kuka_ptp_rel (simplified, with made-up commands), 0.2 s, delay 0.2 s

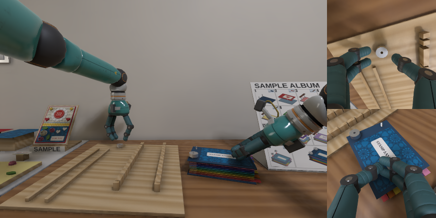R joints 80 13 -24 64 67 -68 47, 625 133 64, 14 76 -63, 98 -18 1, 0, tips 0 -5 145, 12 4 146, -12 3 145. L joints 96 73 -82 38 -74 81 -91, 587 566 52, 1 -1 -100, 24 -97 1, 36, tips 0 27 145, 12 -26 147, -12 -26 147. Torso joints 400. Base. Head 36 4. Camera 172 53 212, 81 58 -8, 58 -81 0

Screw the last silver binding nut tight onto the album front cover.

L: PTP_REL {A1 -1.32, A2 -0.82, A3 0.16, A4 -0.65, A5 0.24, A6 -1.22, A7 -0.30}
L: GRIP(36.5)
